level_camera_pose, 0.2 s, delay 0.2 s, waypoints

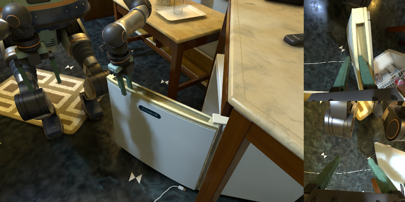R -358 441 562, 0 100 0, 85 0 53, 80. L -81 488 597, 9 99 12, 61 -16 78, 24. Camera 702, 2 67 74, 100 -2 0
R410610391500600500585500553080 L480622399509599512561484578024

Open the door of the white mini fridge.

R411610390 L479622398509599512561485578024
